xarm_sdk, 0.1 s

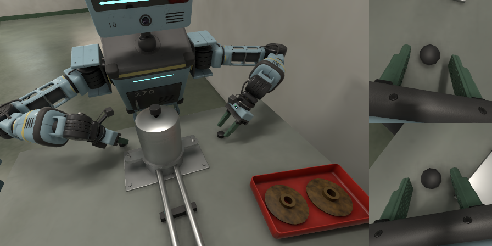R 326 -191 42, -45 37 -81, 64 77 0, 54. L 406 230 43, 0 -57 -82, -100 -1 0, 54. Base. Camera 908 -59 571, -73 18 -65, 28 96 -5
right.set_servo_cartesian([326.5, -191.5, 42.3, -179.8, -35.5, 140.3])
right.set_gripper_position(419)
left.set_servo_cartesian([405.8, 229.7, 42.9, 180.0, -35.0, -89.6])
left.set_gripper_position(421)
base.move(0.0, 0.0, 0.0)

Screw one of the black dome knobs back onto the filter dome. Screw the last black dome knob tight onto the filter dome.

right.set_servo_cartesian([319.0, -184.6, 23.3, -179.9, -35.5, 140.3])
left.set_servo_cartesian([405.7, 219.7, 22.9, 180.0, -35.0, -89.6])
base.move(-0.1, 0.1, 0.0)
